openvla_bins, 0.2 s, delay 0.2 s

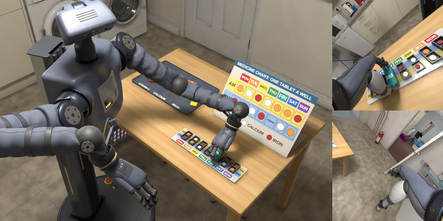R -88 232 1007, 0 74 67, 95 22 -24, 96, tips 15 -12 123, 21 106 124, 4 106 125, -13 107 122, -28 104 102. L 228 187 1582, 1 74 67, 70 -48 53, 54, tips 15 -11 124, 24 -80 125, 7 -80 125, -10 -43 56, -22 -41 51. Base. Camera 1236, 0 -74 -67

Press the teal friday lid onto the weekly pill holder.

128 128 128 128 128 128 255 128 128 128 128 128 128 128 128 128 128 128 128 128 128 128 128 131 131 128 128 128 104 128 128 128 128 128 128 128 128 128 128 128 128 128 128 128 128 128 128
